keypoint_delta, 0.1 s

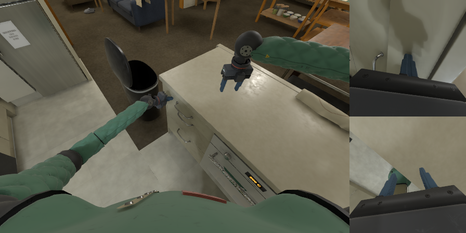R 257 477 493, 0 100 0, 100 0 9, 61. L -27 774 698, 72 42 55, 34 -91 25, 0. Base. Head 0 55. Camera 1578, 0 82 57, 100 0 0

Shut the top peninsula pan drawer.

R500500500500500500500500500 L502500501502496502499504500 B500500500
